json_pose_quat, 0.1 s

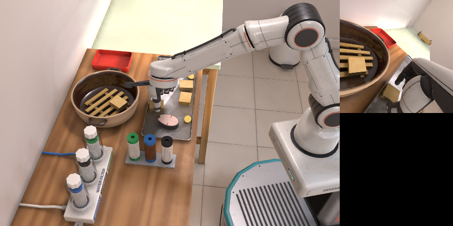R 602 -252 42, 0 -1 -100, -13 -99 1, 35, tips 21 27 177, 21 105 179, 9 62 105, -14 57 94, -30 55 85. Base. Camera 748 704 1048, -14 -65 -74, -98 19 1
{"arm": {"position": [0.602, -0.252, 0.042], "rotation": [0.003, 0.998, -0.066, -0.001], "gripper": 0.035, "thumb": [0.021, 0.027, 0.177], "index": [0.021, 0.105, 0.179], "middle": [0.009, 0.062, 0.105], "ring": [-0.014, 0.057, 0.094], "little": [-0.030, 0.055, 0.085]}, "base": [0.000, 0.000, 0.000]}

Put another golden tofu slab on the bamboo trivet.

{"arm": {"position": [0.603, -0.252, 0.036], "gripper": 0.034, "thumb": [0.021, 0.028, 0.177], "index": [0.021, 0.104, 0.178], "middle": [0.009, 0.062, 0.104], "ring": [-0.015, 0.057, 0.093], "little": [-0.030, 0.055, 0.084]}}
